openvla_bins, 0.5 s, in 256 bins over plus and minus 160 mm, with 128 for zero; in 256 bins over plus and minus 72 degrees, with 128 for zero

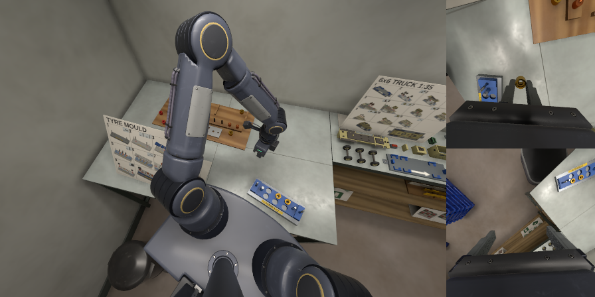R 558 210 360, 1 47 88, -62 -69 37, 110. L 164 17 748, 0 47 88, 56 -73 39, 23. Base. Head 35 61. Camera 1575, 0 -48 -88

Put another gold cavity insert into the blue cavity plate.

128 128 128 128 128 128 255 153 211 95 128 128 128 0 128 128 128 128 128
